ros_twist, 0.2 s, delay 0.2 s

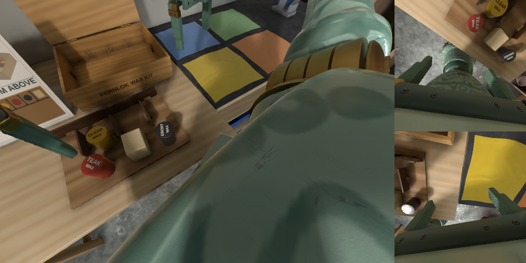R 418 -387 196, 0 0 -100, 0 -100 0, 110. L 345 53 240, 0 0 -100, 0 -100 0, 110. Base. Head -55 62. Camera 170 -52 407, 27 -38 -88, -82 -57 0

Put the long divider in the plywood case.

right_twist: {linear: {x: 0.000, y: 0.000, z: 0.000}, angular: {x: 0.00, y: 0.00, z: 0.00}}
right_gripper: {position: 0.110}
left_twist: {linear: {x: 0.000, y: 0.000, z: 0.000}, angular: {x: 0.00, y: 0.00, z: 0.00}}
left_gripper: {position: 0.110}
cmd_vel: {linear: {x: -0.039, y: -0.155}, angular: {z: 0.51}}
head: {pan: 0.00, tilt: 0.00}
